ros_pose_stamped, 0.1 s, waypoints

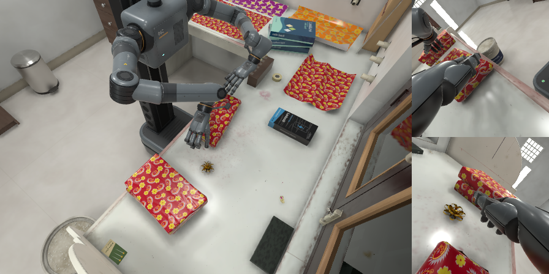R 513 -297 904, 13 -23 -96, 13 -96 24, 0, tips 66 95 80, 27 81 105, 6 85 111, -16 79 105. L 460 109 898, -1 -7 -100, 21 98 -7, 28, tips 58 -103 74, 33 -142 96, 6 -153 102, -22 -144 97. Camera 837 -724 1759, -32 45 -84, 81 58 0
right_pose: {position: {x: 0.5129, y: -0.2975, z: 0.9042}, orientation: {x: 0.989, y: 0.072, z: 0.059, w: 0.118}}
right_gripper: {position: 0.0000}
right_thumb: {thumb_x: 0.0664, thumb_y: 0.0952, thumb_z: 0.0796}
right_index: {index_x: 0.0272, index_y: 0.0808, index_z: 0.1046}
right_middle: {middle_x: 0.0056, middle_y: 0.0851, middle_z: 0.1107}
right_ring: {ring_x: -0.0158, ring_y: 0.0789, ring_z: 0.1053}
left_pose: {position: {x: 0.4599, y: 0.1087, z: 0.8980}, orientation: {x: 0.106, y: 0.994, z: -0.033, w: 0.001}}
left_gripper: {position: 0.0280}
left_thumb: {thumb_x: 0.0578, thumb_y: -0.1031, thumb_z: 0.0738}
left_index: {index_x: 0.0333, index_y: -0.1425, index_z: 0.0965}
left_middle: {middle_x: 0.0056, middle_y: -0.1526, middle_z: 0.1020}
left_ring: {ring_x: -0.0218, ring_y: -0.1438, ring_z: 0.0974}

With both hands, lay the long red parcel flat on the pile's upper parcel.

right_pose: {position: {x: 0.5150, y: -0.2839, z: 0.8992}, orientation: {x: 0.989, y: 0.072, z: 0.059, w: 0.118}}
right_thumb: {thumb_x: 0.0657, thumb_y: 0.0968, thumb_z: 0.0786}
right_index: {index_x: 0.0276, index_y: 0.0813, index_z: 0.1055}
right_middle: {middle_x: 0.0056, middle_y: 0.0851, middle_z: 0.1108}
right_ring: {ring_x: -0.0154, ring_y: 0.0794, ring_z: 0.1059}
left_pose: {position: {x: 0.4565, y: 0.1304, z: 0.8979}, orientation: {x: 0.104, y: 0.994, z: -0.038, w: 0.004}}
left_gripper: {position: 0.0272}
left_thumb: {thumb_x: 0.0579, thumb_y: -0.1030, thumb_z: 0.0739}
left_index: {index_x: 0.0336, index_y: -0.1422, index_z: 0.0967}
left_middle: {middle_x: 0.0056, middle_y: -0.1528, middle_z: 0.1018}
left_ring: {ring_x: -0.0219, ring_y: -0.1432, ring_z: 0.0982}
